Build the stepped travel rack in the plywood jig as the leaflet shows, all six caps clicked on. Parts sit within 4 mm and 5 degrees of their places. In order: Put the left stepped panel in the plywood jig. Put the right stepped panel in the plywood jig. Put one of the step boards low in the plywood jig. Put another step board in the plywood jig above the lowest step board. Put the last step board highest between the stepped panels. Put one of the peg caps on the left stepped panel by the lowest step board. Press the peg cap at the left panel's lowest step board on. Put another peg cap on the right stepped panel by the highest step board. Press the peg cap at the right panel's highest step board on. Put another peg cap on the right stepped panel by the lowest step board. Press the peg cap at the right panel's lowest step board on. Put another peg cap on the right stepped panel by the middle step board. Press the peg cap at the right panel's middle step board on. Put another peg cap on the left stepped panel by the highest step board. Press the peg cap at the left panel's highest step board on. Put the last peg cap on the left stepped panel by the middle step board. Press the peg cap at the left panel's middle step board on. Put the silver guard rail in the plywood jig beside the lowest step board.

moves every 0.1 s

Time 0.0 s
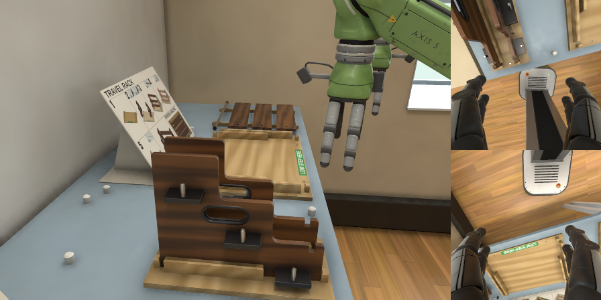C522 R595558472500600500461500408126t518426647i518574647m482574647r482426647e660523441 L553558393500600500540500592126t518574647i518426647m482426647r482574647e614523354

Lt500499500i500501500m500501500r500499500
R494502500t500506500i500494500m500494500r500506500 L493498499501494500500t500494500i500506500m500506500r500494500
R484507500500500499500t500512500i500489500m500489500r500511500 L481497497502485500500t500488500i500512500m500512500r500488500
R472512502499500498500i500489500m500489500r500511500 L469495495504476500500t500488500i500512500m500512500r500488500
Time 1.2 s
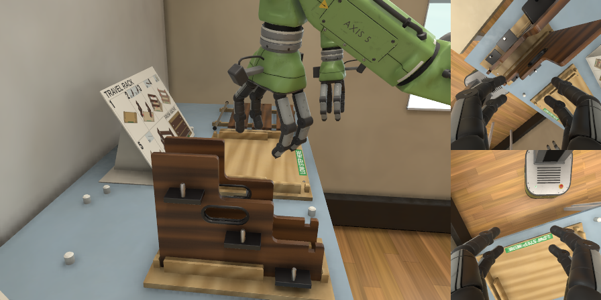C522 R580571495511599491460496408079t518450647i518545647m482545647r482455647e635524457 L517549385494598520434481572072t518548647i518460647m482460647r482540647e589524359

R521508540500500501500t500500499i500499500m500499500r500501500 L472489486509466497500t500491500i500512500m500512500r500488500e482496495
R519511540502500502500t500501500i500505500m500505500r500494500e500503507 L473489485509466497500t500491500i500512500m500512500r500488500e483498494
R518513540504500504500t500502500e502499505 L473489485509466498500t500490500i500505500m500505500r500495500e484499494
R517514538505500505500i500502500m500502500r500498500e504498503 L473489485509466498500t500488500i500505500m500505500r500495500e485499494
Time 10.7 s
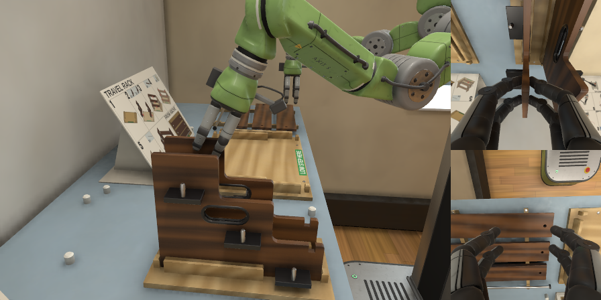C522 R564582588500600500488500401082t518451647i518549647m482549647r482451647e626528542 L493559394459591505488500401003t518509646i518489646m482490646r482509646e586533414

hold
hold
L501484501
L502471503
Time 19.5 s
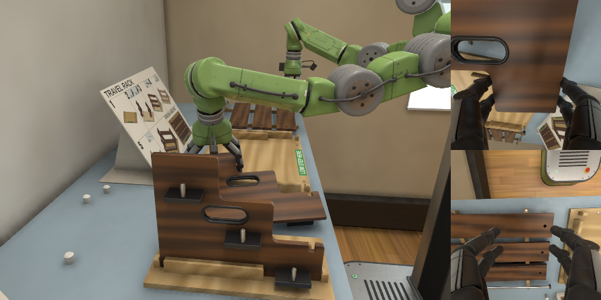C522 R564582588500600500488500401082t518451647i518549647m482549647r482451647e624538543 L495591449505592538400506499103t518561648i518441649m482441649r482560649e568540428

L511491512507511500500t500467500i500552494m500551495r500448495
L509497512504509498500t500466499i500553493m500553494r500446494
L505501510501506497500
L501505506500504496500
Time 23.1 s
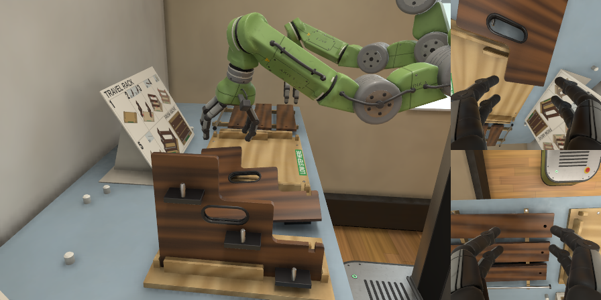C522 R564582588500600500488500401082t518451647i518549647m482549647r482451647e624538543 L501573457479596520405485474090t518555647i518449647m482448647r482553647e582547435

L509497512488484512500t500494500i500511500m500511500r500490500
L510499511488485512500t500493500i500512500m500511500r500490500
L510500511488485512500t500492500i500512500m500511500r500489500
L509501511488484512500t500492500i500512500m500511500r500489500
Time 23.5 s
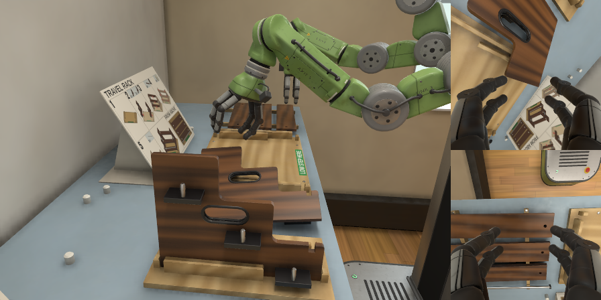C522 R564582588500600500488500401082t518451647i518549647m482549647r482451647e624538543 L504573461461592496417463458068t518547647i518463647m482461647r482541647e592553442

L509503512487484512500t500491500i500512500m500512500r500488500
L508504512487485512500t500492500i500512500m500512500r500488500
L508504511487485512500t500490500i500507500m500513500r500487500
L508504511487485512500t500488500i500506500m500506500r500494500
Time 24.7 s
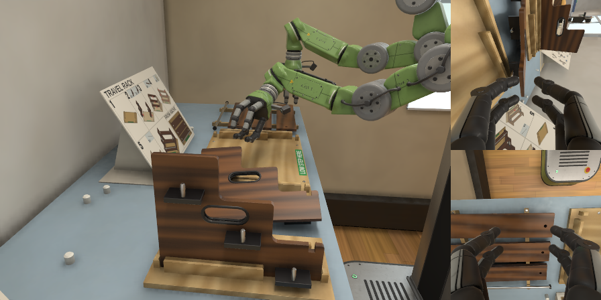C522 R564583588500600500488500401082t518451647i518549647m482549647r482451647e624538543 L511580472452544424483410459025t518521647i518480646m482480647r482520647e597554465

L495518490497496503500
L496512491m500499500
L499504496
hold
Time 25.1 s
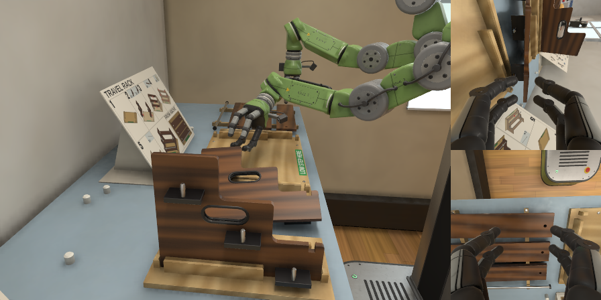C522 R564582588500600500488500401082t518451647i518549647m482549647r482451647e624538543 L509584469453542423485410460027t518522646i518479647m482478647r482521647e595555465

hold
L496503492501500499500t500498500i500502500m500503500r500498500
L492506485t500496499i500506498m500507498r500494498
L491507482t500487496i500519493m500520493r500481493
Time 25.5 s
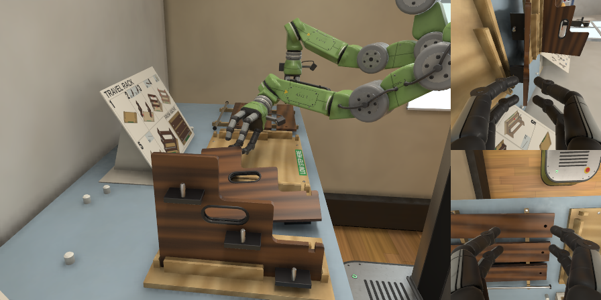C522 R564583588500600500488500401082t518451647i518549647m482549647r482451647e624538543 L507586466453543423484410459021t518519646i518482646m482482646r482518646e595555464

L492507484t500498500i500504499m500504499r500496499
L493506486t500491497i500513495m500513495r500487495
L494506488t500506503i500491504m500490504r500509504
L497504492t500505502m500491503r500509503
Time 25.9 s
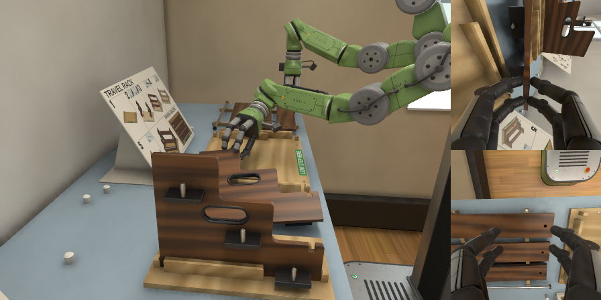C522 R564583588500600500488500401082t518451647i518549647m482549647r482451647e624538543 L504589461453543423484410459012t518515645i518486645m482489644r482511644e594556461

L499501496t500507502i500489504m500487504r500512504
Lt500503500i500494501m500494501r500506501
Lm500498500r500501500
Lt500499500i500501500
Li500502500r500499500
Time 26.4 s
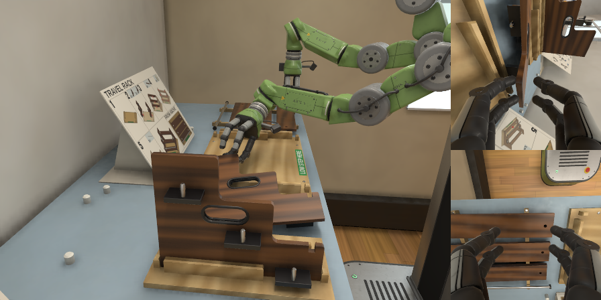C522 R564583588500600500488500401082t518451647i518549647m482549647r482451647e624538543 L504589460453543423484410459026t518519646i518477648m482481646r482519646e594556461

Li500503499
L501499498i500504499
Li500504499
Li500504499
Li500505499
hold
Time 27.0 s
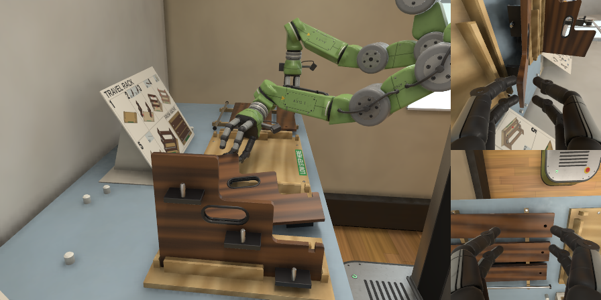C522 R564583588500600500488500401082t518451647i518549647m482549647r482451647e624538543 L504589460453543423484410459023t518519647i518479647m482481646r482519646e594556461

Lt500495500i500502499m500504500r500496500
hold
Lt500495500m500504500r500495500
Lt500495500m500505500r500495500
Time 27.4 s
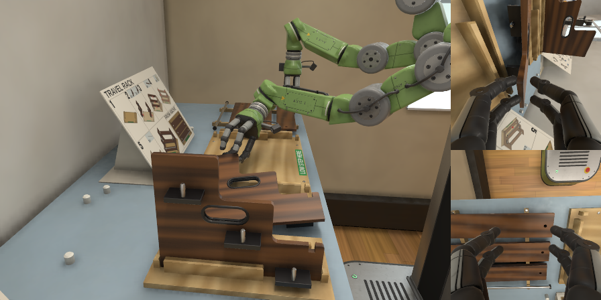C522 R564583588500600500488500401082t518451647i518549647m482549647r482451647e624538543 L504589460453543423484410459019t518514647i518479647m482484646r482515646e594556461

Lt500495500i500501500m500505500r500495500
Lt500495500m500502500r500495500
Lt500495500m500499500r500495500
Lt500495500r500495500
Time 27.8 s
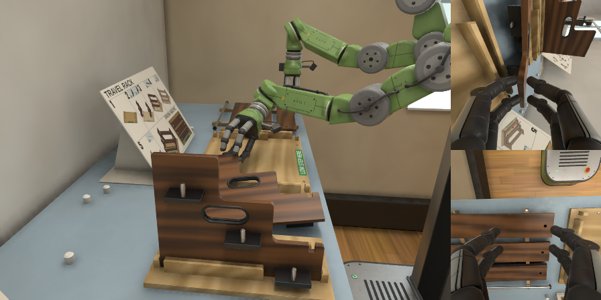C522 R564583588500600500488500401082t518451647i518549647m482549647r482451647e624538543 L504589460453543423484410459012t518507647i518479647m482485647r482509647e594556461

Lt500496500r500495500
Lt500499500i500502499m500502499r500497500
Lt500493496i500514495m500514495r500490495
Lt500483490i500530487m500529486r500476485
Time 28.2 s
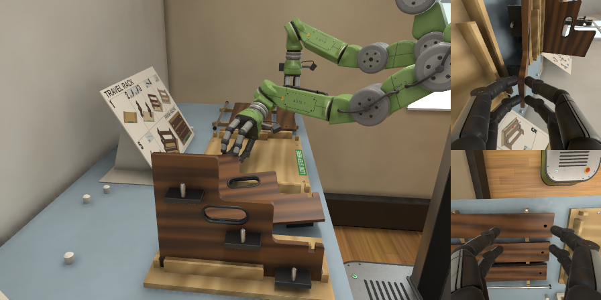C522 R564583588500600500488500401082t518451647i518549647m482549647r482451647e624538543 L504589460453543423484410459006t518504646i518482646m482487646r482502645e594556461

Lt500474481i500542475m500541473r500464472
Lt500470478i500541474m500542470r500468473
Lt500469478m500543469r500470475
Lr500471477
Lt500471480
L500494497503500500500
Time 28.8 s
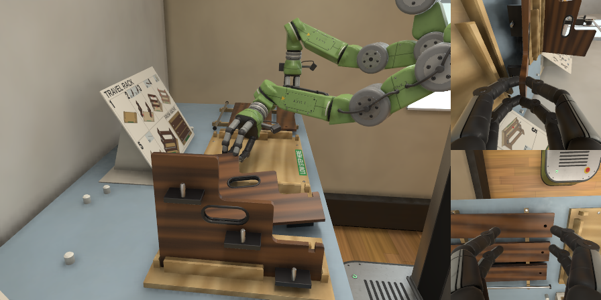C522 R564583588500600500488500401082t518451647i518549647m482549647r482451647e624538543 L503589460453544423483410459003t519504645i518484645m482488646r482496641e594557461

L500487492508500500500
L499479486513499500500t500470479
L499474480517498500500
L498472477519498500500
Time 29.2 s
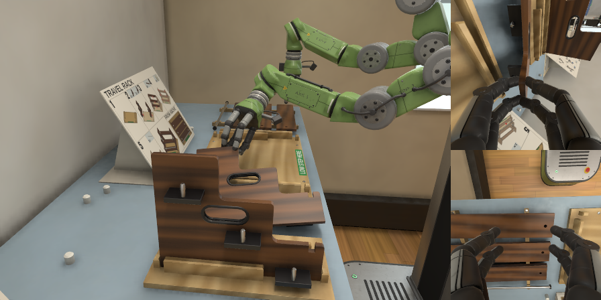C522 R564583588500600500488500401082t518451647i518549647m482549647r482451647e624538543 L503582456454556431483418445003t519504645i518484645m482488646r482496641e595557456

L497473474519498499500
L497475472519498499500
L497477470519498499500
L497480468519499499500
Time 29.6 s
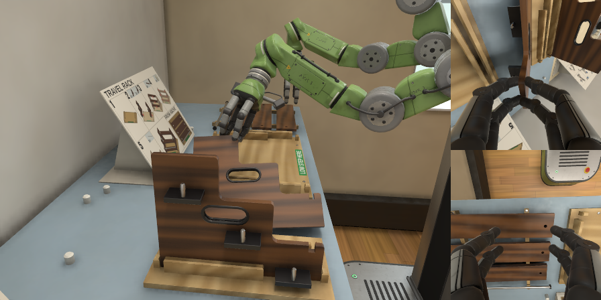C522 R564583588500600500488500401082t518451647i518549647m482549647r482451647e624538543 L502571446455573449484437424003t519503645i518484645m482488646r482496641e594556448

L497482465519499499500
L497485463519498499500t499472481m500542470r500471476
L497488462519498499500
L497492461519499499500
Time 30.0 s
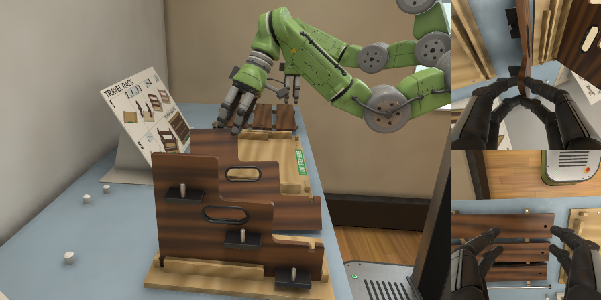C522 R564582588499600500488500401082t518451647i518549647m482549647r482451647e624538543 L502563434456585470485460409003t519502645i518483645m482489646r482497641e591554439

L497494460519499499500
L496496459519499498500i500542473
L496498459518499498500
L497500463516499498500
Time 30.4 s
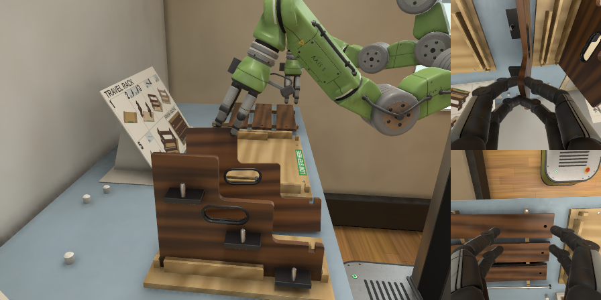C522 R564582588499600500488500401082t518451647i518549647m482549647r482451647e624538543 L501558419456590494486487402003t519502645i518483645m482489646r482497641e587551427

L498501471513499498500
L498502480509499498500
hold
hold
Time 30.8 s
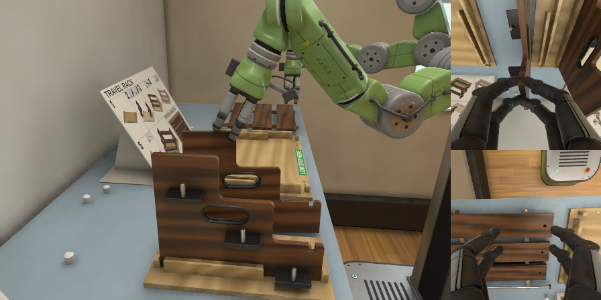C522 R564582588500600500488500401082t518451647i518549647m482549647r482451647e624538543 L500557411457590506487500401003t519503645i518483645m482489646r482497641e585549420

hold
hold
L500503499499499499500t500485492i500524490m500524488r500484490
L500502499499498499500t500499500i500501500m500501500r500499500
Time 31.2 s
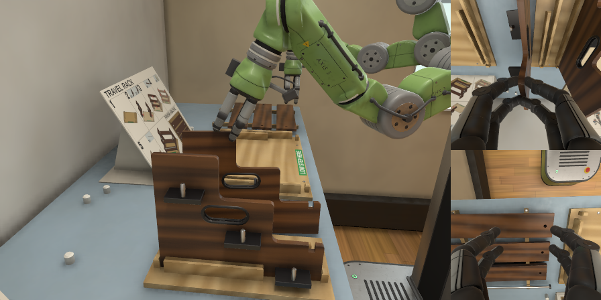C522 R564582588500600500488500401082t518451647i518549647m482549647r482451647e624538543 L500557411457590505488500401004t519503645i518483646m482488646r482497641e586549420

L500502500498497499500t500501500i500499500m500499500r500501500
L500501501497496499500t500501500i500499500m500499500r500501500
L500500501497496499500t500502499i500499499m500499499r500502499
L501499501497497499500t500502499i500499499m500499499r500502500
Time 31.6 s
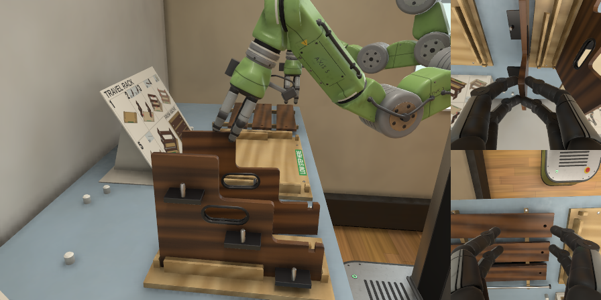C522 R564582588500600500488500401082t518451647i518549647m482549647r482451647e624538543 L500557411458591500493497400009t519505646i518480646m482485646r482499641e585549422

L501499500497497499500t500511500i500494500m500494500r500512503
L501499501498497499500t500512501r500515504
L501498501499497500500t500509501m500496501r500514504
L501498500499498500500i500499501r500510503
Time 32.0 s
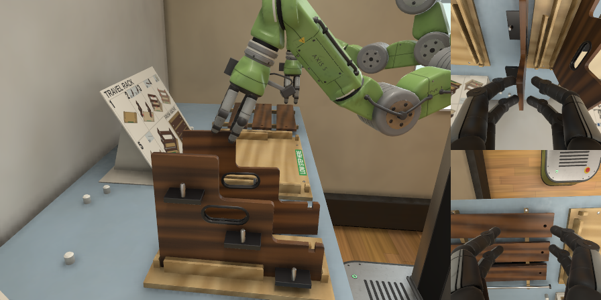C522 R564582588500600500488500401082t518451647i518549647m482549647r482451647e624538543 L500557411459591496497494400025t519517646i518475646m482480646r482511645e585549423

L501499500499499500500i500502500
Li500503500
Li500503500
Lm500501500r500501500
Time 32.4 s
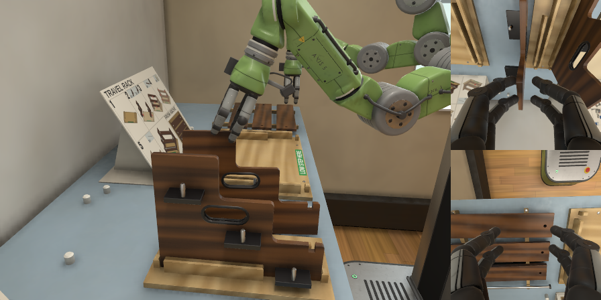C522 R564582588500600500488500401082t518451647i518549647m482549647r482451647e624538543 L500557411459591494498493400024t519517646i518477646m482480647r482516646e585549423

Lt500505501i500497500m500497500r500506500
L501499499499501500500t500506501i500495500m500496500r500507500
L501499500499503500500
L501500500499503501500
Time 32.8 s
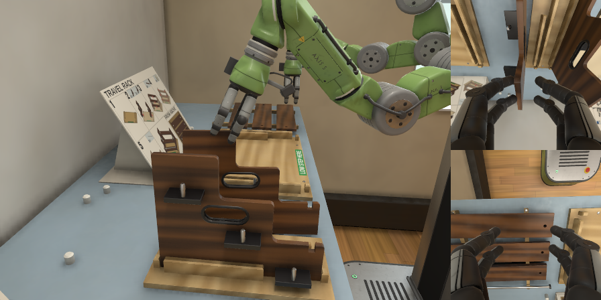C522 R564582588500600500488500401082t518451647i518549647m482549647r482451647e624538543 L500557411459591494495492400033t519523647i518473647m482477647r482523646e585549423

L501500500499503501500
L501499500499503500500
L501499499499502500500
L501502497500501500500
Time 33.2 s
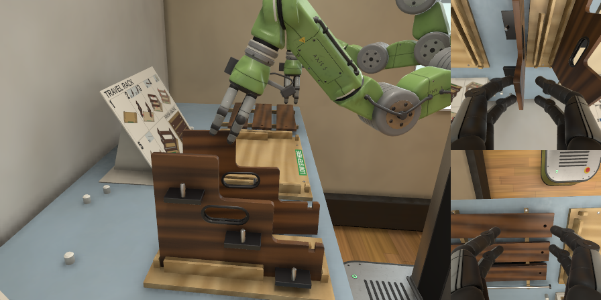C522 R564582588500600500488500401082t518451647i518549647m482549647r482451647e624538543 L500557411458591495492490401034t519523647i518472647m482476647r482523646e585549423

L501505495501500500500
L501506494502499501500
L500506493503499501500i500502500
L500506493503499500500i500503500
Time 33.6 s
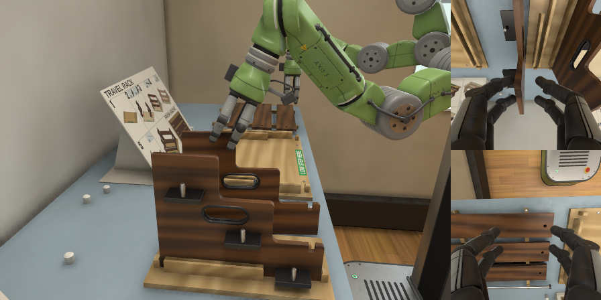C522 R564582588500600500488500401082t518451647i518549647m482549647r482451647e624538543 L500560409458591497493494400034t519523647i518473647m482476647r482523646e586551422

L500504493503499500500i500504500
L500504493504498500500
L500504492504498500500
L500504492504498500500
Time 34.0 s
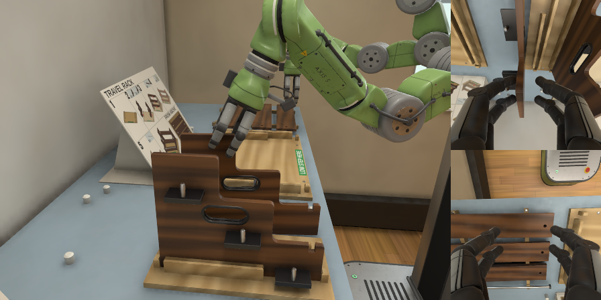C522 R564582588500600500488500401082t518451647i518549647m482549647r482451647e624538543 L499562406458591501495499400030t519523647i518476647m482476647r482523646e586551420

L500504493503498500500
L500502496502499501500
hold
L502499502500500500500
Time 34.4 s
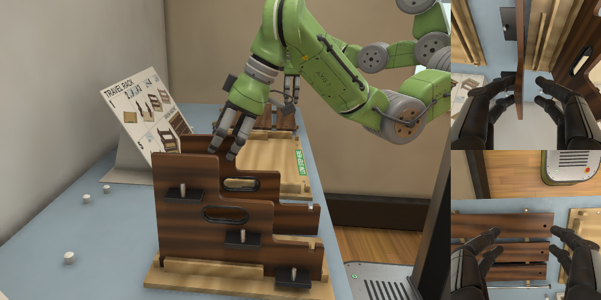C522 R564582588500600500488500401082t518451647i518549647m482549647r482451647e624538543 L499563404457590503497501400030t519523647i518476647m482476647r482523646e586552418

L502499506
L502500508499500500500
L501499507
L501499505
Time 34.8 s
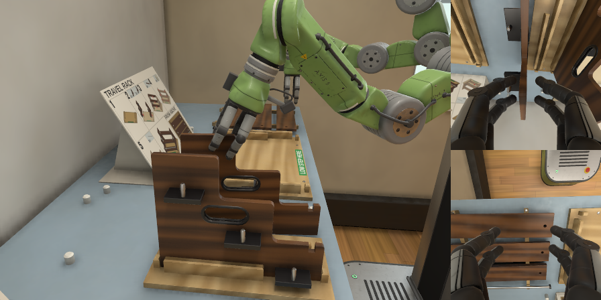C522 R564582588500600500488500401082t518451647i518549647m482549647r482451647e624538543 L499563407458591502497500400030t519523647i518476647m482476647r482523646e586552420

hold
hold
hold
Lt500495500i500504500m500504500r500497500
Lt500494500i500505500m500506500r500496500
